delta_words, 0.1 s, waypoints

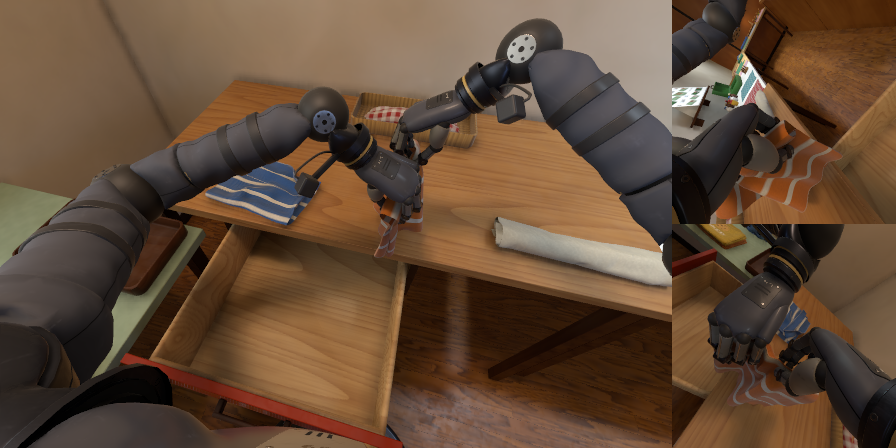R 143 354 419, -1 100 0, -97 -1 25, 0, tips 18 44 122, 22 60 125, 4 59 125, -12 55 122, -27 56 109. L 108 407 343, 21 96 17, -87 11 47, 0, tips 17 -42 122, 22 -58 126, 4 -55 126, -13 -50 122, -28 -51 109. Base. Head 15 52. Camera 1407, 0 79 62, 100 0 0

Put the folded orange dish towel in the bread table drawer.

R left 5 up 1 near 5 tipaway 0t500519491i499485494m500494498r499501500l500501500 L left 1 up 6 near 14 tipnear 4 ccw 4 tipleft 2t501479490i498516494m501509496r500499499l500500500 B500500500 E497504
